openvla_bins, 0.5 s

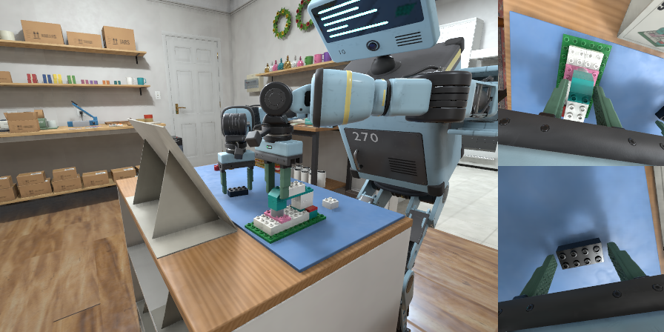R -38 73 832, 2 97 25, -93 11 -35, 77. L 66 58 591, 2 97 24, -59 -18 79, 38. Base. Camera 304, -2 -97 -24

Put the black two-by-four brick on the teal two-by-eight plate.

128 130 129 128 128 128 87 128 128 128 128 128 128 84 128 128 128
